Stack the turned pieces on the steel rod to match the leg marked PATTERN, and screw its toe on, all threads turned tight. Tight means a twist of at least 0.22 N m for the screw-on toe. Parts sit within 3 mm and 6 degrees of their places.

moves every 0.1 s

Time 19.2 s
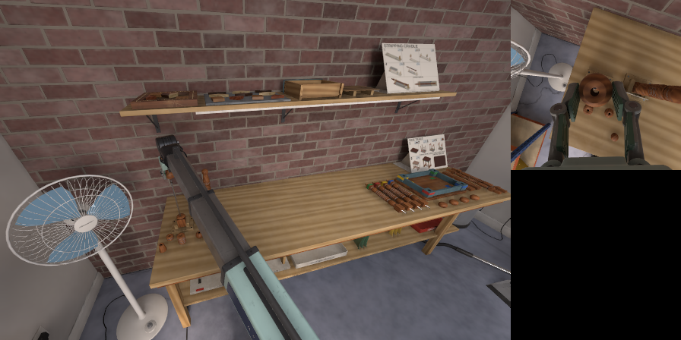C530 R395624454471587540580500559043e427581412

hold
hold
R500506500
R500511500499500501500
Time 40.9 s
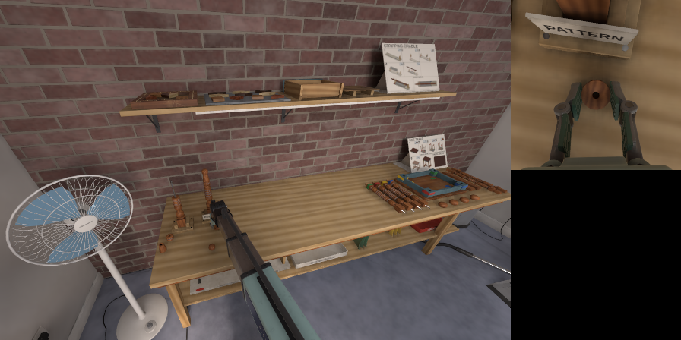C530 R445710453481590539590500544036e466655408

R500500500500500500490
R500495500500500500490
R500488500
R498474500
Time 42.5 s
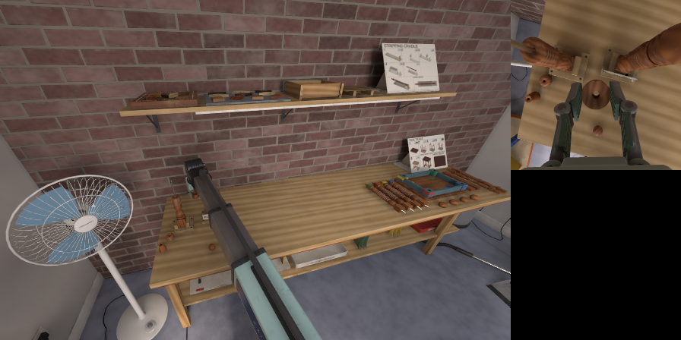C530 R421651454477590537584500554036e448606412

R469439502500496501500
R468441502500496500500
R467443502500496500500
R462451502500496500500
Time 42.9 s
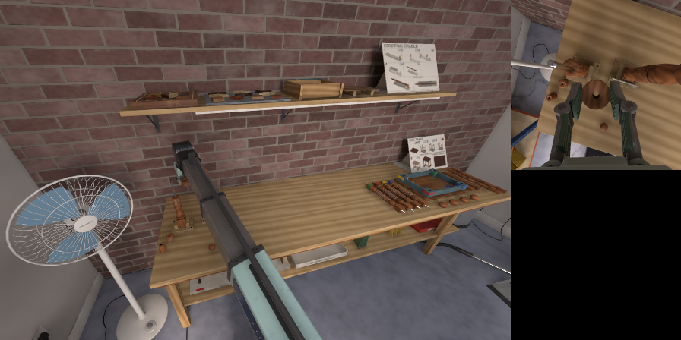C530 R410631454475590535582500558036e439588414

R456463502
R456476502
R462488502500499500500
R473494501
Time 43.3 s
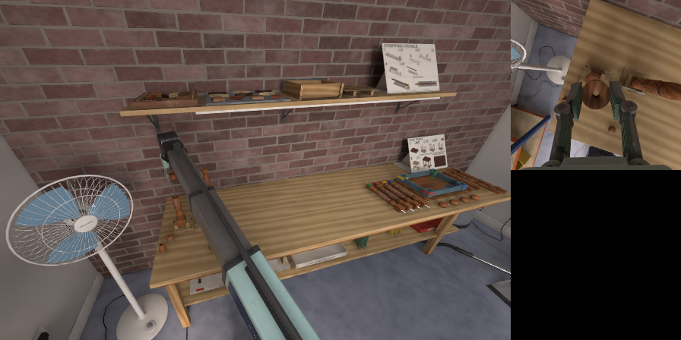C530 R398624455474590535580500559036e427579416

R485498501
hold
hold
hold
hold
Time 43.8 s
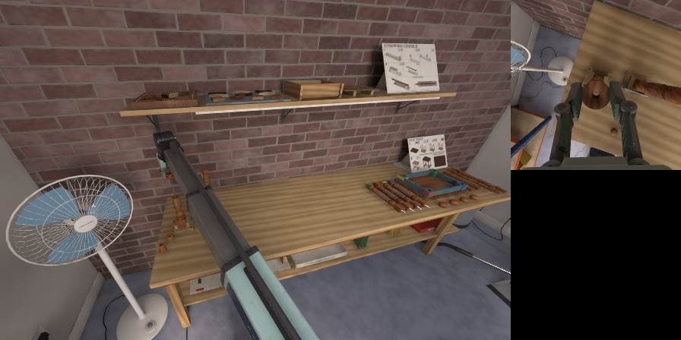C530 R394623455474590535580500560036e423578416

R500505500
R500510500
R500514500
R500515500
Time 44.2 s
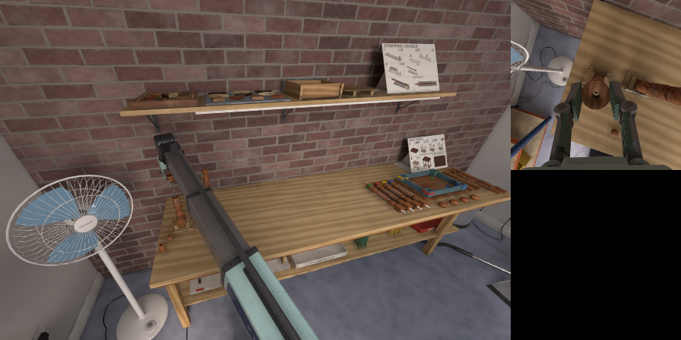C530 R394626455474590535580500560036e423581416

R500514500
R500514500
R500518500
R500523500
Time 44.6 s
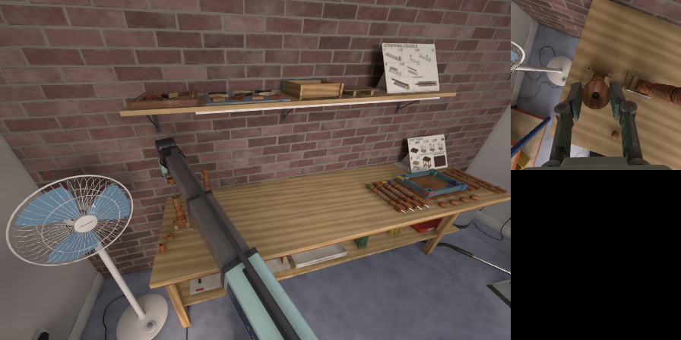C530 R394631455474590535580500560036e423585416

R500534500
R500543500
R500549500
R500547500
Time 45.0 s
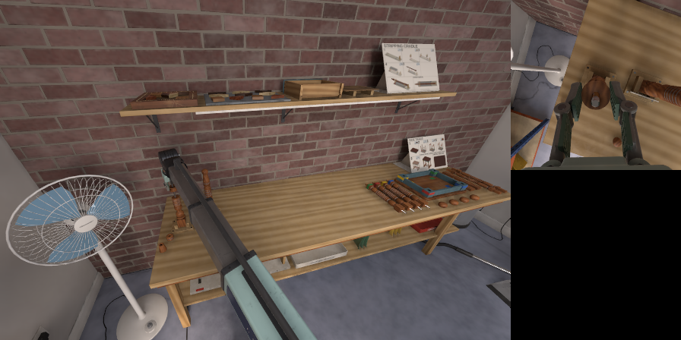C530 R394645455474590535580500560036e423596416

R500539500
R500528500
R500516500
R500507500500500500518
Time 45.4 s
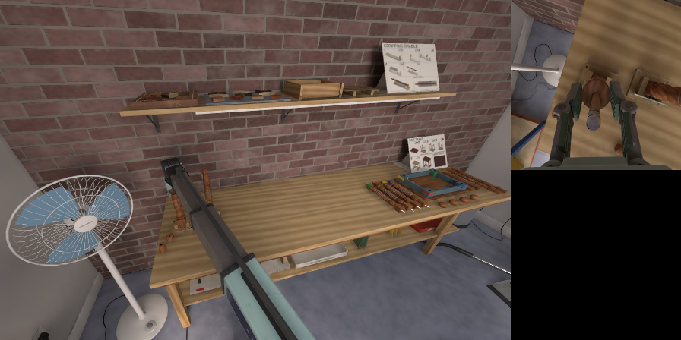C530 R394654455474590535580500560036e424606416

hold
hold
hold
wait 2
R506500492
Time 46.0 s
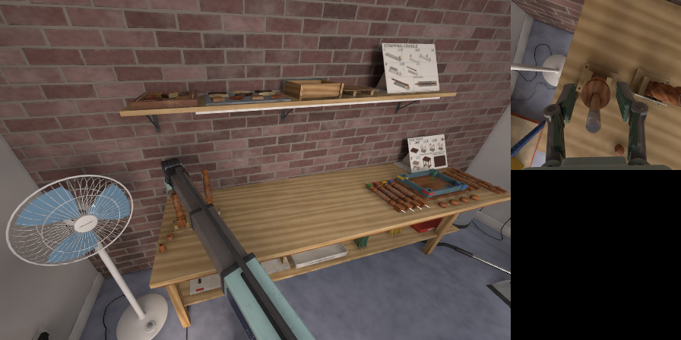C530 R394654455474590535580500560054e424606416

R511502484
R516510470500502500500
R515520460501505500500
R505537459501508500500
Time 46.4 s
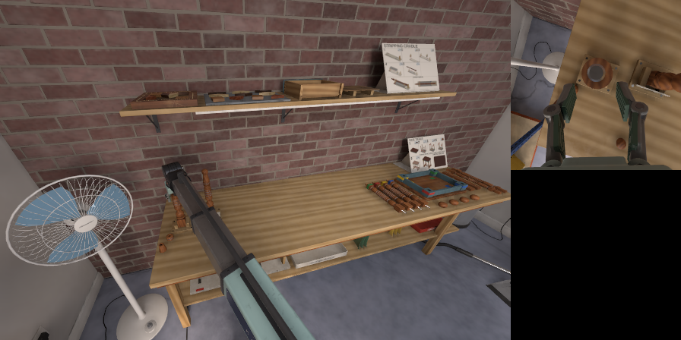C530 R398657447475590535581500558054e427609408

R494549464501511500503
R483558470500513500500
R478562473500514500500
R476563474501514500500
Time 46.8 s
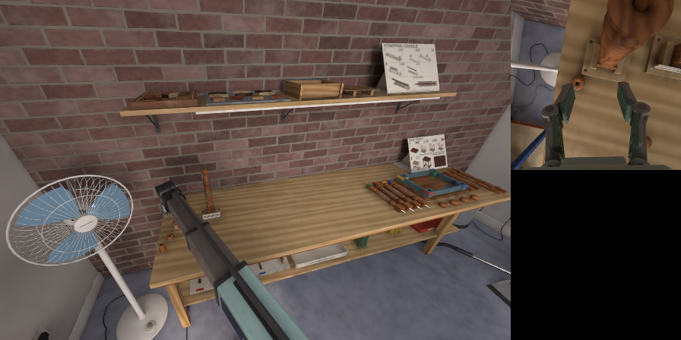C530 R395674436480590539588500547057e423624395

R476563476501514501500
R477562480501512501500
R480560487500510501500
R484555497500507500500
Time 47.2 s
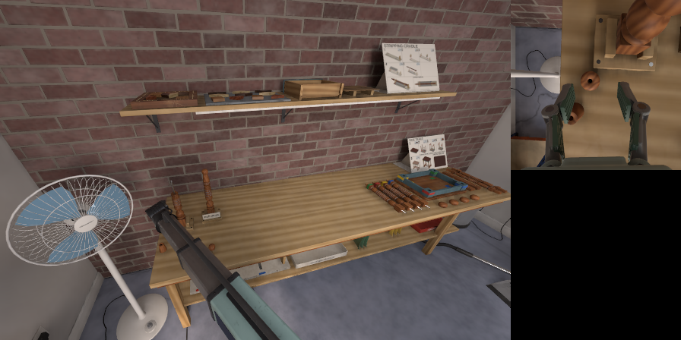C530 R388693430484589543594500535057e413643388

R489548505
R492538510500502500500
R495528510
R497517507
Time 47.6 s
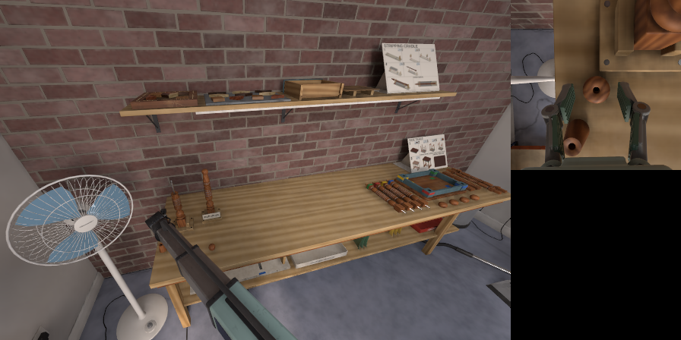C530 R384708431487589543595500530057e409655390

R499508504
hold
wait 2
R500500500500500500460
R500500500500500500460
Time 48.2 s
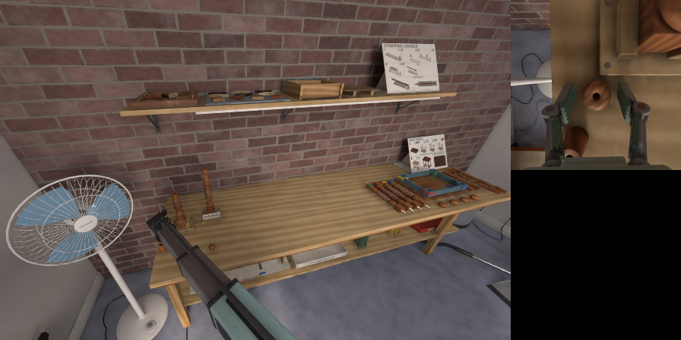C530 R383711433486589543596500530057e409657391

R500500500500500500460
R500500500500500500460
R500500500500500500464
hold
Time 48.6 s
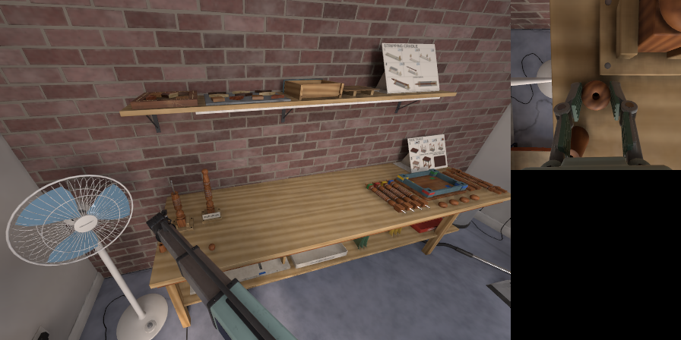C530 R383711433486589543596500530036e409657391

R500495500
R500487500
R500473500
R501458501500499500500
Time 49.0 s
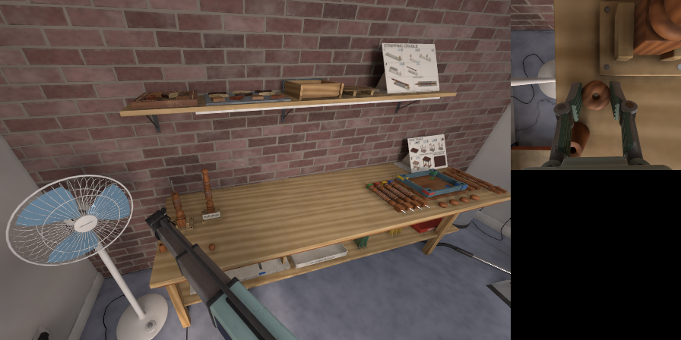C530 R383706433486589543596500530036e409654391

R502445504500497500500
R503437507500494500500
R504433509500493500500
R504432510500492500500
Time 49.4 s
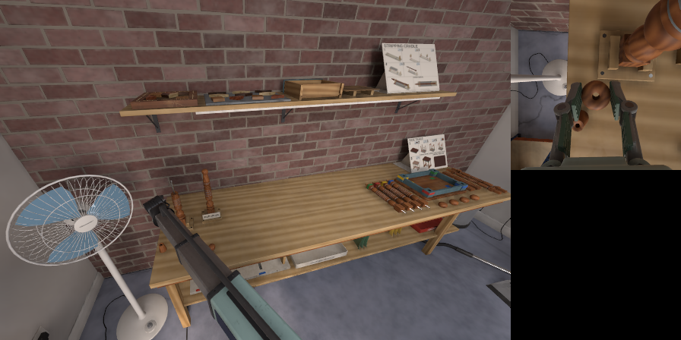C530 R384685435484589542593500535036e411637392

R505431510500491500500
R505431510500491500500
R505431510500491500500
R504431510500491500500
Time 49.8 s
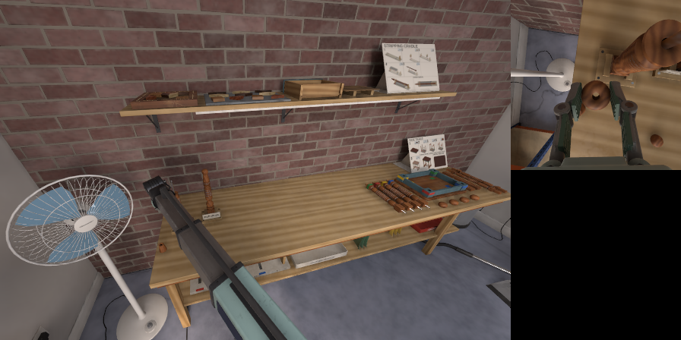C530 R386663438480589540589500545036e414617396

R505432510500491500500
R504432510500491500500
R505432511500492500500
R506433513500492500500
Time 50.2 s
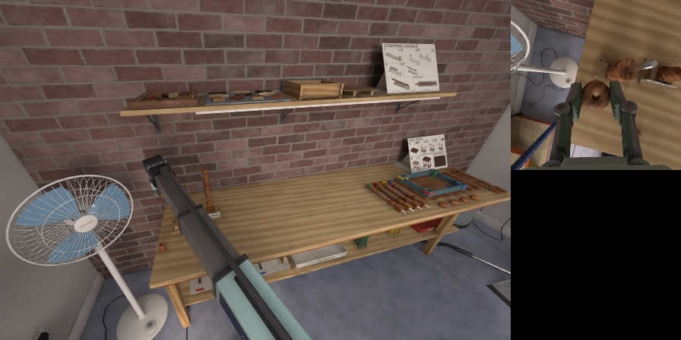C530 R387640441476589538585500553036e417597401

R509440520500493500500
R514452529500494500500
R516468534500495500500
R516483532
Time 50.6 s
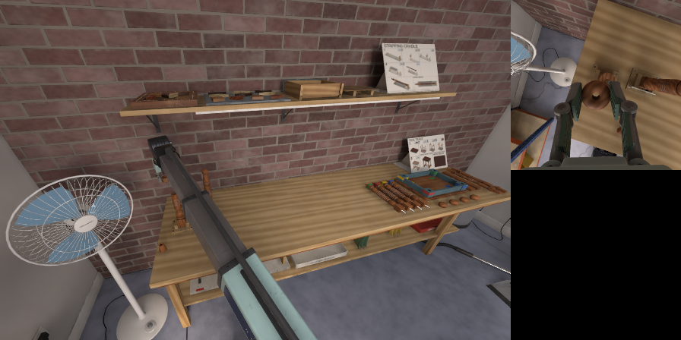C530 R392625451473589536581500559036e421581410

R512493524
hold
R503499506
hold
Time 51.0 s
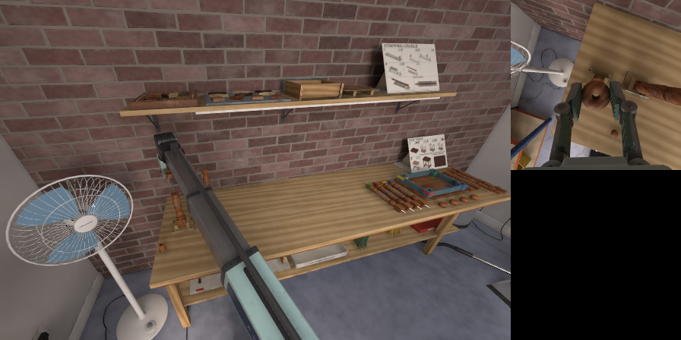C530 R394624455473589536580500560036e424579415

hold
hold
R499506500
R499511500
R500515500
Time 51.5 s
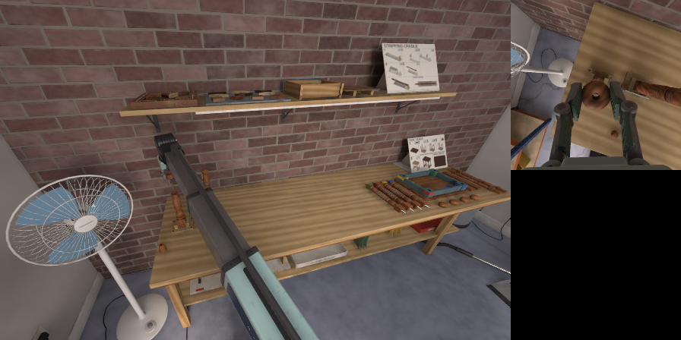C530 R394626455473589536580500560036e424581415

R500515500
R500515500
R500516500
R500521500
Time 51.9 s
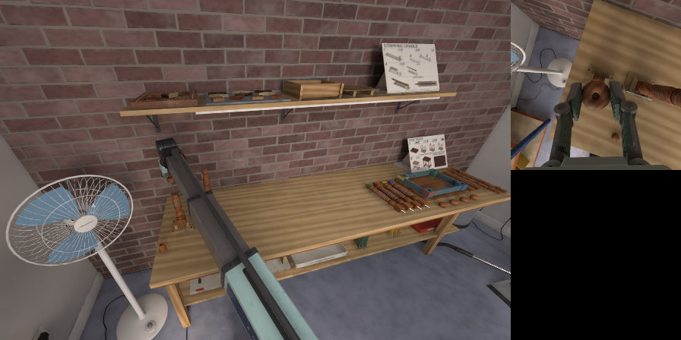C530 R394631455473589536580500560036e424585415

R500528500
R500538500
R500544500
R500540500
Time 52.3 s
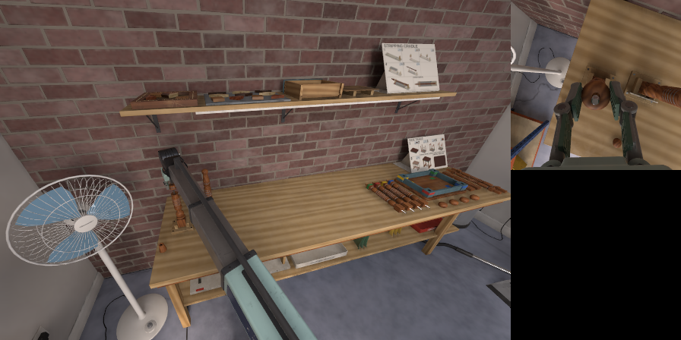C530 R394643455473589536580500560036e424595415

R500530500
R500517500
R500508500500500500518
hold
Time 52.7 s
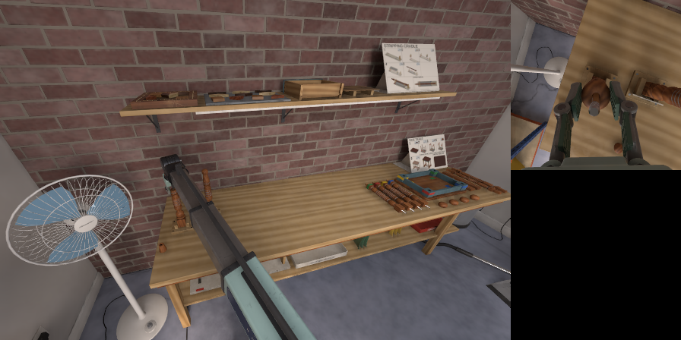C530 R394649455473589536580500560036e424602415

hold
hold
hold
hold
R505500494
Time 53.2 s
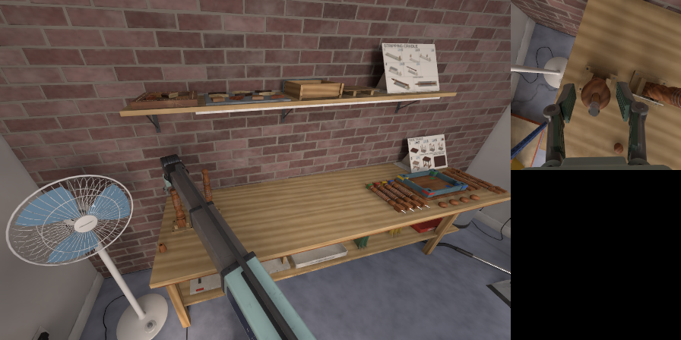C530 R394649455473589536580500560054e424602415

R510501486
R516505473
R517511462500499500500
R510523455500497500500
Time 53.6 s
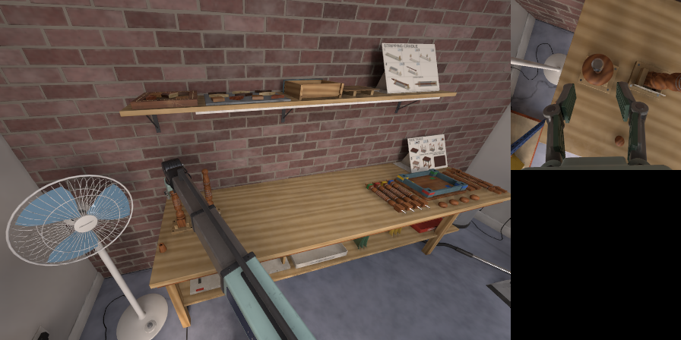C530 R399651446473589536580500560054e428603408

R500534454500496500500
R491543456500495500500
R485547459500495499500
R482549460500495499500
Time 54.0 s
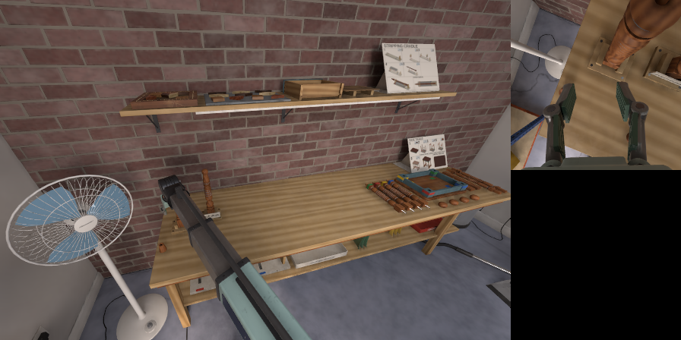C530 R396665432471589535576500564054e429615395

R481549461499495500503
R480549461499495500500
R481550461499495500500
R481551462500495500500
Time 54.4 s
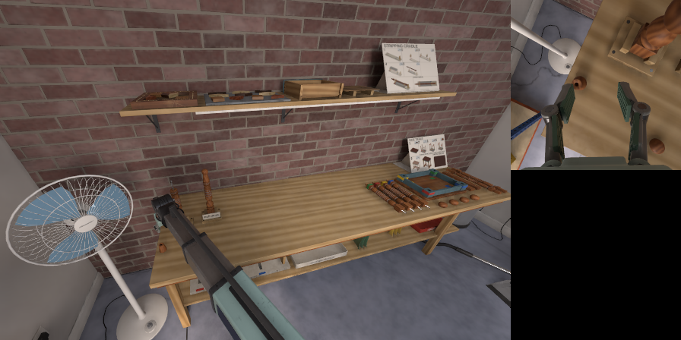C530 R390679421470589533573500568057e425629384

R482552465500495500500
R484553476
R487553488499497500500
R488549500
